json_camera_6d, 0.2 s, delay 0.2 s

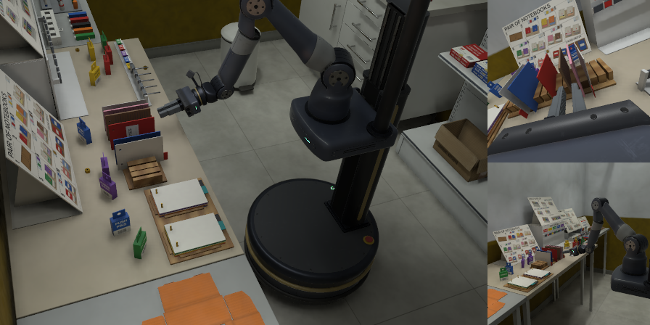R -275 -169 1771, -90 40 -14, -38 -59 72, 14. Base. Camera 1182, 7 -73 -68
{"arm": {"position": [-0.275, -0.169, 1.771], "rotation": [-0.205, -0.702, -0.681, -0.377, -0.586, 0.718], "gripper": 0.014}, "base": [0.000, 0.000, 0.000]}

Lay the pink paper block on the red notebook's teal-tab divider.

{"arm": {"position": [-0.288, -0.181, 1.782], "rotation": [-0.165, -0.657, -0.736, -0.377, -0.647, 0.663], "gripper": 0.014}, "base": [0.000, 0.000, 0.000]}
